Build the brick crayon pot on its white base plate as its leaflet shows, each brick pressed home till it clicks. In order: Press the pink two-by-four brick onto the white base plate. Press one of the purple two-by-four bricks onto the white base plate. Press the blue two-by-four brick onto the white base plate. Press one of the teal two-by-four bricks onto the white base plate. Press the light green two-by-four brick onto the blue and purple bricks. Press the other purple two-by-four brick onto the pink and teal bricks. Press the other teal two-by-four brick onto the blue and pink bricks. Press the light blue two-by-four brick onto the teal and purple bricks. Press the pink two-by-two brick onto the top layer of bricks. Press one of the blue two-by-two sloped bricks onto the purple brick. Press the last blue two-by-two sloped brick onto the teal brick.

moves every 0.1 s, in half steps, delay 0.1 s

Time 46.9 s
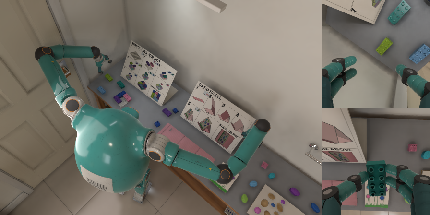C559 R625822394508599510591496459027t500478645i512522646m488522646e576786331 L404833536504594535475534409066t500542645i512459647m488459646e350743475

R389536539499400489500
R387548542499404489500
R387552548499406489500
R389552552500408490500
R389552555500412490500
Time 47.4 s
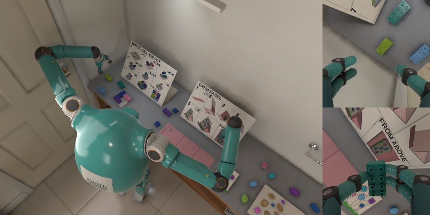C559 R595832406509598516587485547027t500478645i512522646m488522646e573793327 L404833536504594535476534409066t500542645i512459647m488459646e350743475

R390550558499414489500
R391544562500414490500
R392540564502412488500
R393536566503414487500
R394532568503414487500
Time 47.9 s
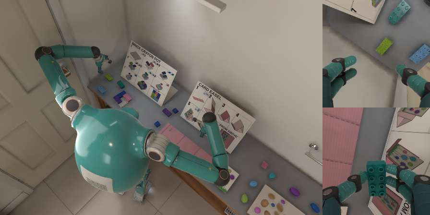C559 R564844423505598521521479595027t500478645i512522646m488522646e578794340 L404833536504594535475534409066t500542645i512459647m488459646e350743475

R392530570504414488500
R392528570504414488500
R390524570503414487500
R390520570504414485500
R391516572505414484500
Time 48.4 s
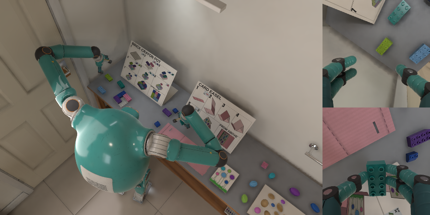C559 R534851442498597525441479578027t500478645i512522646m488522646e577807371 L405833536504594535475534409066t500542645i512459647m488459646e350743475

R391514572505414484500
R390510570503414484500
R390504570499414482500
R388500569494410482500
R386496568487408482500
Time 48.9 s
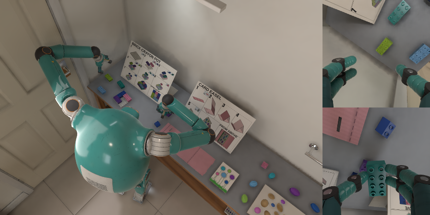C559 R504854462494597523401492507027t500478645i512522646m488522646e563811407 L405833536504594535475534409066t500542645i512459647m488459646e350743475

R385488567484408482500
R383480563483406483500
R382476557483404486500
R382472551485402490500
R387472545492400494500
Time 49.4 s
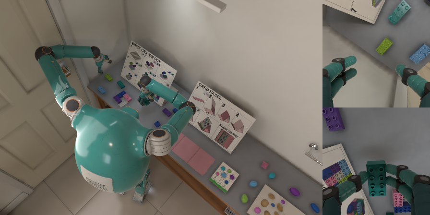C559 R472850479499600503433501426027t500478645i512522646m488522646e532798440 L404833536504594535475534409066t500542645i512459647m488459646e350743475

R393474537498400499500
R402484529500400500500
R412500524502400501500
R431532516502404501500
R453560511502412501500
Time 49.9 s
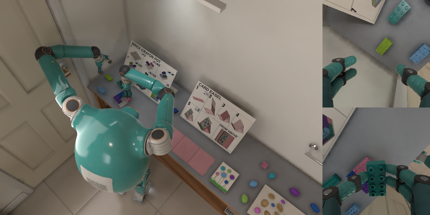C559 R444847487501600499522499402027t500478645i512522646m488522646e506790447 L404833536504594535475534409066t500542645i512459647m488459646e350743475

R475568506502438501500
R493558502502466501500
R500534500502486501500
R500512500
hold
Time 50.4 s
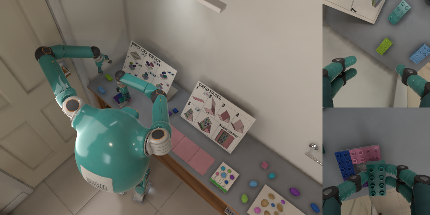C559 R439861488500600500559500419027t500478645i512522646m488522646e501795446 L405833536504594535475534409066t500542645i512459647m488459646e350743475

hold
R491512495500490500500
R485522490500480497500
R488520493500486497500
R498514499500496500500
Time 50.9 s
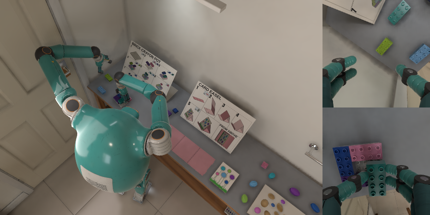C559 R437864487502600500566499425027t500478645i512522646m488522646e498796446 L404833536504594535475534409066t500542645i512459647m488459646e350743475

R500516500
R500520500
R500520503
R502518504
R500514503
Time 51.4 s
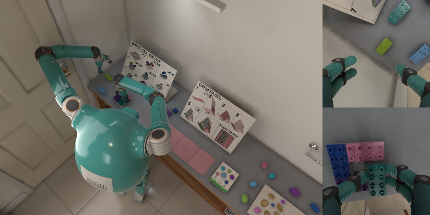C559 R437869488501600500566499425027t500478645i512522646m488522646e497799445 L404833536504594535475534409066t500542645i512459647m488459646e350743475

R502510501
hold
R500502500
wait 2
R500506500501500498500t500518493i500485495m500485495
R498510499501500496500t500528487i500477491m500477491
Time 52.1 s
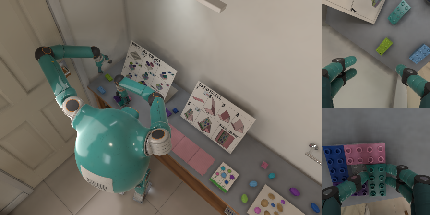C559 R437870488501600500566499425027t500479645i512522646m488522646e497799444 L404833536504594535475534409066t500542645i512459647m488459646e350743475

R500514497502500494500
R498520496503500493500t500528487i500477491m500477491
R495524493506500489500
R495526491507500488500t500528487
R493526489506500489500
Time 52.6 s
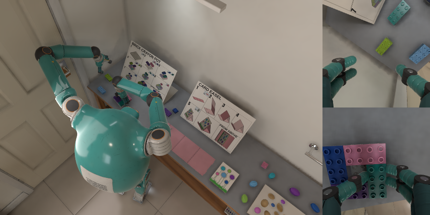C559 R437872488508600504566498425025t500480644i512522646m488521645e493799444 L405833536504594534475534409066t500542645i512459647m488459646e350743475

R493526489503500493500
R495526491501500496500
hold
hold
R498518493t500514495i500488497m500488497 L498522512487520507500
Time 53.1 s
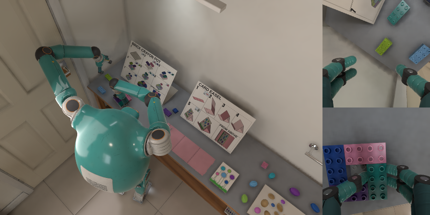C559 R437872487513599508566498425025t500480644i512522646m488522645e491799444 L405834536504594534475534409066t500542645i512459647m488459646e350743475

R499510494t500499500i500499500m500499500 L497548523472540513500
R500508497t500499500i500501500m500501500 L497572536467554515500e545562549
R500504500t500498500i500503500m500503500 L499584543467566515500e550598553
R500502500t500497500i500504500m500503500 L498586532470560512500e549600544
R501500498t500491501i500508500m500508500 L501572518481542505500
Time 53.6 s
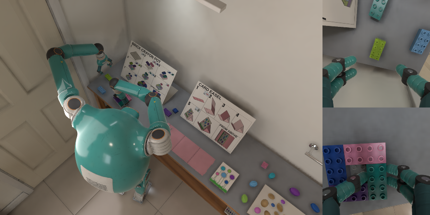C559 R437872488513599507566497425031t500477643i512525646m488525646e492799445 L404853544500600504431504428066t500542645i512459647m488459646e363762487

R503480497502500501500t500479501i500516500m500517500 L501552506490524502500
R503450500505502504500t500475502m500515501 L500518503
R520430498511508509500t500486501
R543422494519514515500t500496500i500505500e599466511 L498502499500500500500
R565420493522518518500t500502500
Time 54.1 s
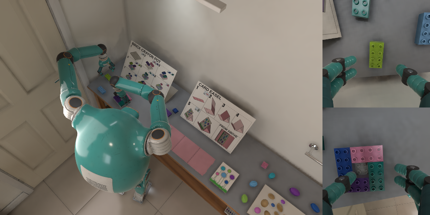C559 R440860487508599514562506422068t500455645i512540646m488540647e506793447 L404859544500600500424500435066t500542645i512459647m488459646e366768489

R584420491520518516500
R600426491516518515500 L500504500
R606428493513518513500
R607430491510518510500
R609432492508518509500
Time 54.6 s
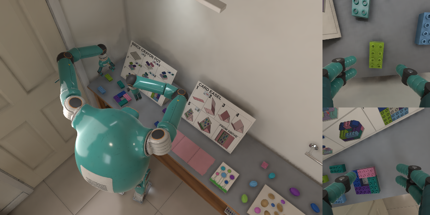C559 R465839485498595531546529416067t500457645i512541646m488541647e540785440 L405859544500600500424500435066t500542645i512459647m488459646e366768489

R609432492507518508500
R607432494503518505500
R607430494503520503500
R607430494503522503500
R607430494503522503500
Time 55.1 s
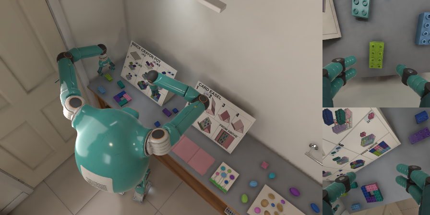C559 R499817483500593538526536411067t500457645i512541646m488541647e563775423 L405860544500600500424500435066t500542645i512459647m488459646e366768489

R607430494502522501500
R606428493503522500500
R606428493503522500500
R605428494503522500500
R605428494506522499500
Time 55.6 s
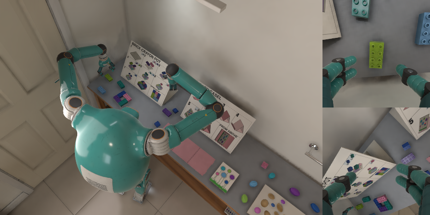C559 R526799482507592539508539408067t500457645i512541646m488541647e574764406 L404860544500600500424500435066t500542645i512459647m488459646e366768489

R606430493507522498500
R603432493508522499500
R592438494510524498500
R571452495511524496500
R545468498511520496500
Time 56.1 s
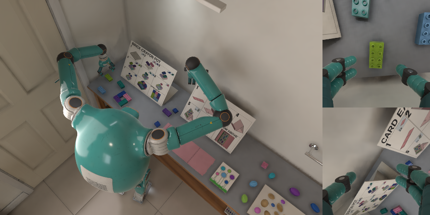C559 R554780480518588545487547413067t500457645i512541646m488541647e579757394 L405860544500600500424500435066t500542645i512459647m488459646e366768489

R521486499508512496500
hold
R500502500500500500500
hold
L500508500t500494501i500506500m500506501
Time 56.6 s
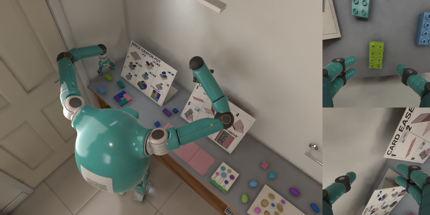C559 R557778480521586547483550415067t500457645i512541646m488541647e579757392 L404860544500600500424500435066t500542645i512459647m488459646e366768489

L501528498t500488501i500512500m500512501
L503546497t500488500m500512500
L503550497t500488500i500512500m500512500
L501542498501500498500t500488500i500512500m500512500
L501526498t500497499i500503499m500503499
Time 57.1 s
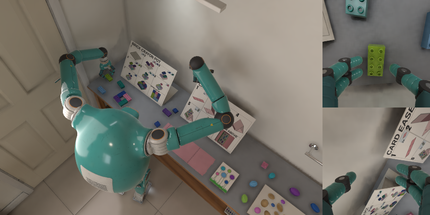C559 R557778480521586546484550415067t500457645i512541646m488541647e579757392 L405869544500600500424500435039t500528646i512472647m488472647e368774490

L500512500t500499500i500502500m500501500
Lt500498500i500502500m500502500
L500502500t500492499i500506499m500506499
Lt500499500i500501500m500501500
Lt500499500i500502500m500501500
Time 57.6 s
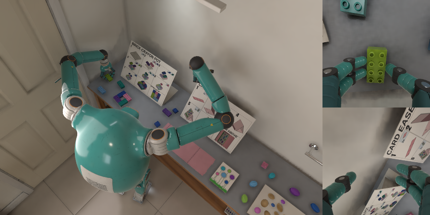C559 R557778480521586547484550415067t500457645i512541646m488541647e579757392 L405872544501600500424501435028t500523645i512478647m488477647e369775490

Lt500494498i500505499m500505499
Lt500489497i500509498m500508498
Lt500488496i500509497m500509497
Lt500488496i500510497m500510497
hold
Lt500488496
L501492498503504500500
L504468495511514499500
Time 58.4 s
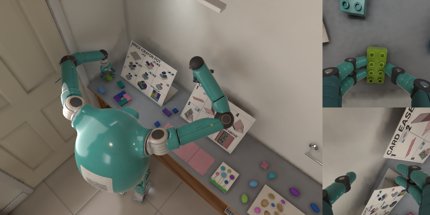C559 R557778480521586546484550415067t500457645i512541646m488541647e579757392 L405872544501600500424501435027t500522645i512478647m488478646e368775490

L511444486520528498500
L526432464527546501500e455428476
L539434444533560504500
L550434425529576508500
L554438407523588516500
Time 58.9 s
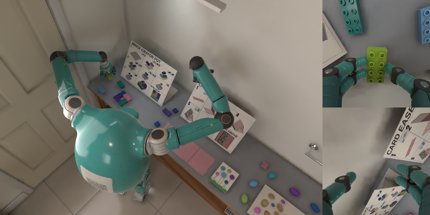C559 R557778480521586546484550415067t500457645i512541646m488541647e579757392 L413854532505597525402510481027t500522645i512478647m488478646e356758483

L554448397509592520500e491458485
L549466388493592525500e513464497
R500500500 L545498390479590526500e531482512
L540532399466584524500e551504529
L528554430466562516500
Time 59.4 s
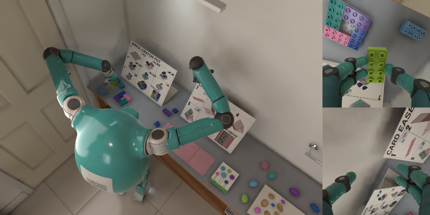C559 R557778479521586547484550415067t500457645i512541646m488541647e579757392 L424848506505599517418495556027t500522645i512478647m488478646e361751484

L514558470475536508500
L503540493486516504500
hold
hold
L500500500500500500500
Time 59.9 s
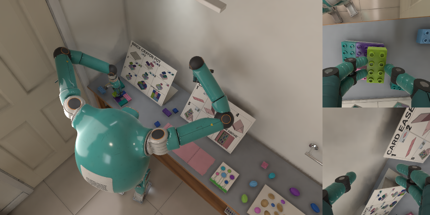C559 R557778480521586547484550415067t500457645i512541646m488541647e579757392 L427858499500600500434500575027t500522645i512478647m488478646e366756488

hold
L502512501500502500500
L503526503503506503500
L503528503
L502522501
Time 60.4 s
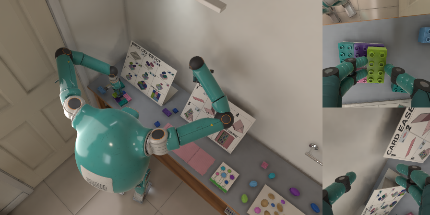C559 R557778480521586546484550415067t500457645i512541646m488541647e579757392 L427862499499600502436498577027t500522645i512478647m488478646e368759489

L500518500
L498514499
hold
L500502500
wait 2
L500506500t500485494i500512496m500511497
L498510499t500476489i500519493m500518494
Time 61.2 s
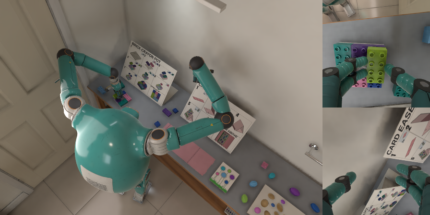C559 R557778480521586547484550415067t500457645i512541646m488541647e579757392 L427865499499600502436498577026t500522645i512478646m488478646e369761489

L498514499498500499500t500471486i500523491m500523492
L498518499t500471486i500524491m500523491
L498520499498500499500
L497522497498500499500
L497522497
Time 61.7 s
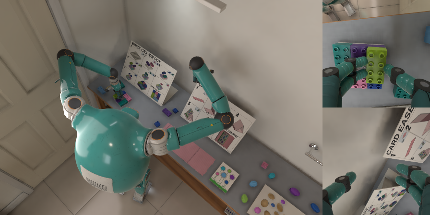C559 R557778479521586546484550415067t500457645i512541646m488541647e579757392 L427866499500600501436499577025t500521644i512479646m488478646e368762489

L497524497
L498522496497500500500
hold
hold
hold
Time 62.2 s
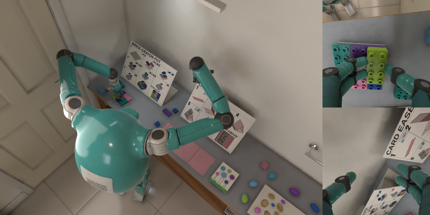C559 R557778479521586546484550415067t500457645i512541646m488541647e579757392 L427866499501600501436500577025t500521644i512479645m488479645e368762489

L498516499t500477491i500517495m500517495
L498510499t500492498i500506499m500506499
L498506499t500501500i500499500m500499500
L498504499t500502500i500498500m500498500
Lt500503500i500497500m500497500
L500496500t500503500i500496500m500496500e504490498
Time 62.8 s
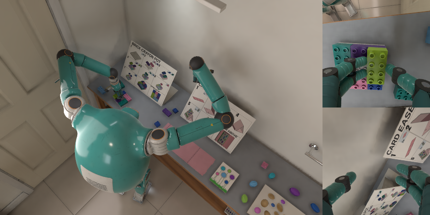C559 R557778480521586546484550415067t500457645i512541646m488541647e579757392 L427866499501600500436500577030t500524645i512477646m488477646e368762490

L501470498504504495500t500513500i500487500m500487500
L511442496509512492500t500517501i500483501m500483501
L544438487521530486500
L582444478532546479500
L607460473531550481500t500503500
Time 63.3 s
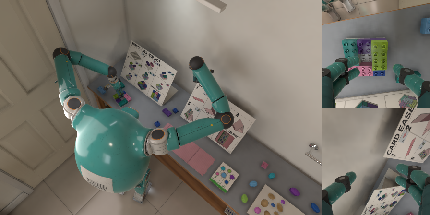C559 R557778480521586547484550415067t500457645i512541646m488541647e579757392 L437853497513598514454493588064t500541646i512460647m488460647e366755487

L618476469527550489500e576498523
L620486468524552496500e601498525
L622488467520554501500e609498518
L621490464515558507500e619494508
L620488463513558513500e623486497
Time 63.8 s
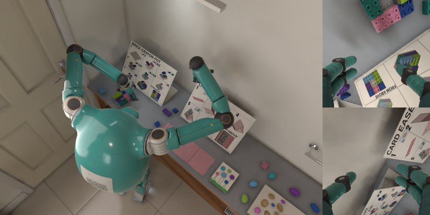C559 R557778480521586546484550415067t500457645i512541646m488541647e579757392 L467848488526594524497476597066t500542646i512459647m488459647e394754492

L619492460507554516500e627488486
L621494458502550517500e627494476
L619498457497546520500e623510468
L616504457494544523500
L603522462490542525500
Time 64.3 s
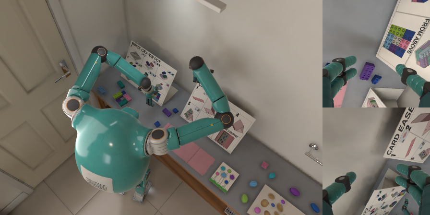C559 R557778480521586547484550415067t500457645i512541646m488541647e579757392 L500847476519597515547478585066t500542646i512459647m488459647e429755484

L586542466486538527500
L559548478485530522500
L529552490489520514500
L508542499494510508500
hold
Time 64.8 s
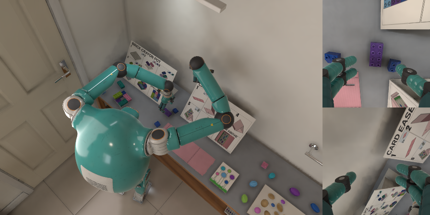C559 R557778480521586546484550415067t500457645i512541646m488541647e579757392 L516859469500600500571500570066t500542646i512459647m488459647e446773474

hold
hold
L500506503t500499500i500501500m500501500
L499524502t500491500i500509500m500509500
L500544500500502500500t500488500i500512500m500512500e508524491
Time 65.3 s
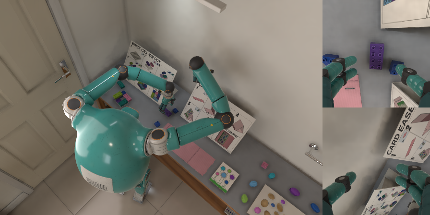C559 R557778480521586547484550415067t500457645i512541646m488541647e579757392 L516861469500600500572500570065t500542646i512459647m488459647e446775474

L500552500t500488500i500512500m500512500e509528489
L500546500t500488500i500513500m500512500
L500532500t500497500i500502500m500501500
L500514500t500495499i500504499m500504499
L500506500t500496500i500504500m500504500
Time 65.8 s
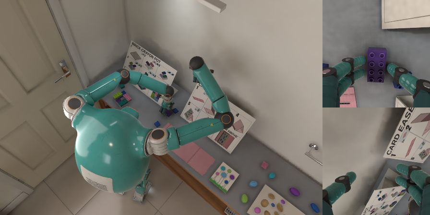C559 R557778480521586547484550415067t500457645i512541646m488541647e579757392 L516871469500600500572500569037t500527646i512474647m488473647e448781472

L500502500t500495500i500506500
Lt500496500i500505500m500504500
Lt500498499i500502499m500501499
Lt500493498i500504498m500504499
Lt500489496i500508497m500507498
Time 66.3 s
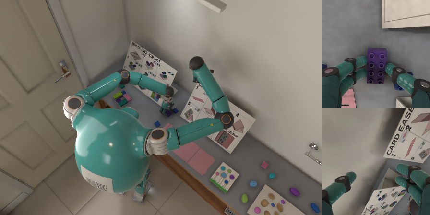C559 R557778480521586547484550415067t500457645i512541646m488541647e579757392 L516872469500600500572500569029t500523646i512477647m488477646e448781472

Lt500488496i500509497m500508498
Li500510497m500509497
Lm500509498
hold
L500496500501498498500
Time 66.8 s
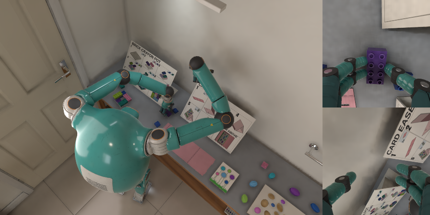C559 R557778480521586547484550415067t500457645i512541646m488541647e579757392 L516872469500600500572500569027t500522645i512478646m488478646e448781472

L497472500504494495500
L490446502506490489500
L469434506509482482500
L447434509512474476500e431406547
L426438512511466473500
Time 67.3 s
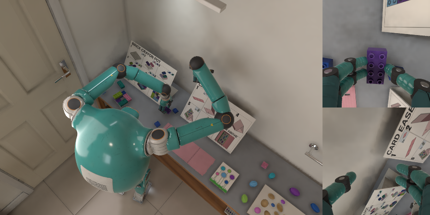C559 R557778480521586547484550415067t500457645i512541646m488541647e579757392 L511860470511599507563488576027t500522645i512478646m488478646e437765481

L403448515506460474500
L388458518502454476500
L380470522496446479500
L381478527491436482500
L381486533484426487500
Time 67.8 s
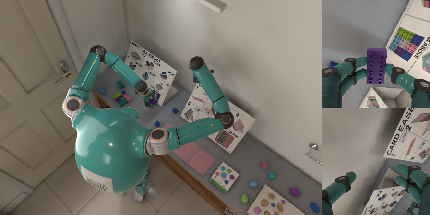C559 R557778480521586547484550415067t500457645i512541646m488541647e579757392 L480847478528594520513475596027t500522645i512478646m488478646e406752491

L385494538478422495500
L387506542473428501500e397498494
L391520543470436512500
L398534541468440521500
L421544534468450523500
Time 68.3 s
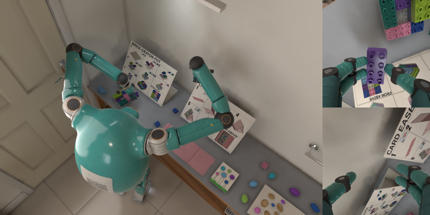C559 R557778480521586547484550415067t500457645i512541646m488541647e579757392 L449850489511599510450497587027t500522645i512478646m488478646e380753490

L458544520477466520500
L487536507487482513500
L499518502
L500504500500500503500
hold
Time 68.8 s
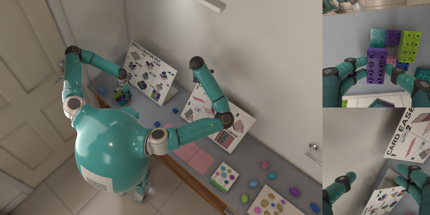C559 R557778480521586547484550415067t500457645i512541646m488541647e579757392 L443858492501600500436501577027t500522645i512478646m488478646e381757492

hold
hold
hold
L502498501
hold
hold
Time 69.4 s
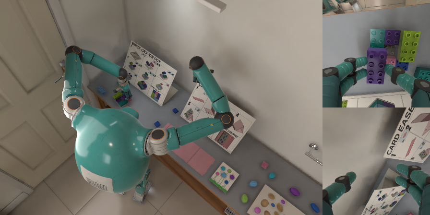C559 R557778480521586547484550415067t500457645i512541646m488541647e579757392 L443858492500600500437500577027t500522645i512478646m488478646e381757492

hold
L498518499501500496500
L498532499503498493500
L497532500
L498522499501500498500e506508502
L500516500
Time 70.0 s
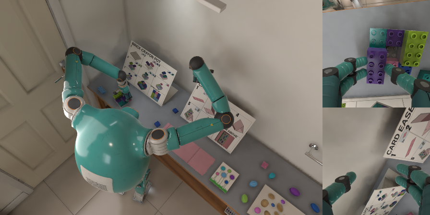C559 R557778480521586546484550415067t500457645i512541646m488541647e579757392 L443863492503600502436501577027t500522645i512478646m488478646e381761492

L502510501
L500506500
hold
hold
L500506500t500481493i500515496m500514495
L498510499498500499500t500472487i500522492m500522491
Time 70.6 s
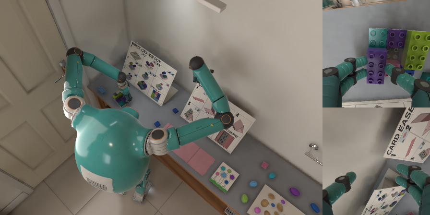C559 R557778480521586547484550415067t500457645i512541646m488541647e579757392 L443865492504600502436501577026t500522645i512478646m488478646e382761492

L498514499t500471486i500523492m500523491
L498518499498500499500
L498522499
L497524497497502497500
L498522496
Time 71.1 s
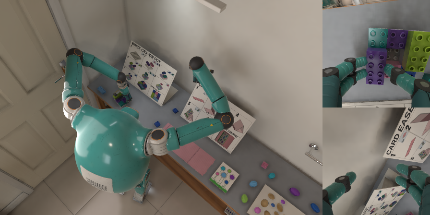C559 R557778479521586546484550415067t500457645i512541646m488541647e579757392 L443866492506600501436503577025t500521644i512479646m488478646e380763492

L498522496497500500500
L498522496
L498522496
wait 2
L498516496t500485495i500512497m500511497
L500510497t500499500i500501500m500501500
L498506499t500501500i500499500m500499500
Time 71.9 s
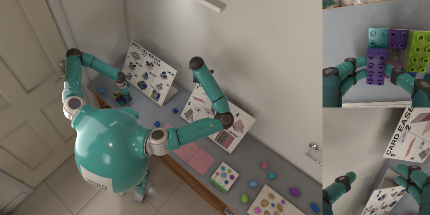C559 R557778479521586546484550415067t500457645i512541646m488541647e579757392 L443866492506600500436504577026t500521644i512479646m488478646e380763492

L498502499t500502500i500497500m500497500
Lt500503500i500496500m500497500
L500494500t500508500i500492500m500492500
L500472500503494500500t500518500i500484500m500484500
L499448504505484497500t500517501i500485501m500485501
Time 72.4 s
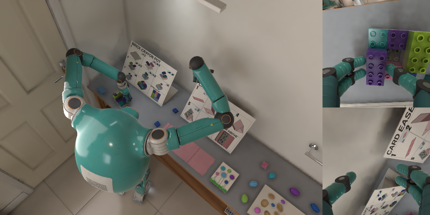C559 R557778480521586547484550415067t500457645i512541646m488541647e579757392 L443864492506600501435503576044t500531645i512469646m488470646e379761492

L491434521512456492500i500489500
L479432542517428488500e455454479
L470440566514414486500m500498500
L466454583507408485500
L464480589496406489500
